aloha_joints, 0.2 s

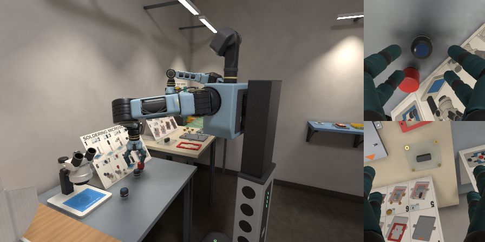R joints 109 27 -98 68 105 -97 -49, 564 -160 376, 0 0 -100, 0 100 0, 112, tips 19 -66 131, 19 66 131, -19 66 131, -19 -66 131. L joints 83 47 -107 93 -96 69 100, 485 231 101, -1 0 -100, 61 79 0, 54, tips 18 35 131, 19 -35 131, -19 -34 131, -19 34 131. Torso joints 724. Base. Camera -309 814 559, 61 -76 -22, -78 -62 1
[1.445, 0.826, -1.864, 1.623, -1.682, 1.197, 1.745, 0.48, 0.018, 0.035, 0.131, 0.019, -0.035, 0.131, -0.019, -0.034, 0.131, -0.019, 0.034, 0.131, 1.901, 0.468, -1.703, 1.180, 1.833, -1.701, -0.862, 1.00, 0.019, -0.066, 0.131, 0.019, 0.066, 0.131, -0.019, 0.066, 0.131, -0.019, -0.066, 0.131, 0.724, 0.000, 0.000, 0.000]

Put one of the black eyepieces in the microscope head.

[1.412, 0.806, -1.872, 1.605, -1.704, 1.161, 1.763, 0.49, 0.018, 0.035, 0.130, 0.019, -0.035, 0.132, -0.019, -0.035, 0.131, -0.019, 0.035, 0.131, 1.901, 0.468, -1.702, 1.181, 1.833, -1.700, -0.862, 1.00, 0.019, -0.066, 0.131, 0.019, 0.066, 0.131, -0.019, 0.066, 0.131, -0.019, -0.066, 0.131, 0.724, 0.000, 0.000, 0.000]
